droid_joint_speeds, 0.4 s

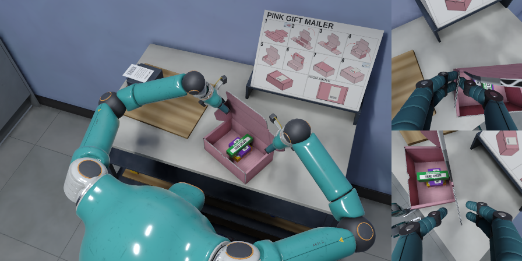R joints 66 56 -38 111 75 -84 85, 503 -133 1031, 36 32 -88, 88 -42 21, 34, tips 0 -26 145, 12 25 146, -12 25 147. L joints 74 46 -45 102 62 -89 129, 554 104 1027, 45 -17 -88, -40 -92 -2, 0, tips 0 9 143, 12 -5 146, -12 -6 146. Torso joints 484. Base. Camera -239 -370 2129, 47 37 -80, 52 -85 -8

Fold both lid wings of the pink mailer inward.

[-0.01, -0.03, -0.02, -0.02, -0.03, 0.02, -0.01, 0.73, 0.000, 0.000, 0.000, 0.000, 0.000, 0.000, 0.000, 0.000, 0.000, 0.00, 0.00, 0.00, -0.01, 0.00, 0.00, 0.00, 1.00, 0.000, 0.000, 0.000, 0.000, 0.000, 0.000, 0.000, 0.000, 0.000, 0.000, 0.000, 0.000, 0.000]
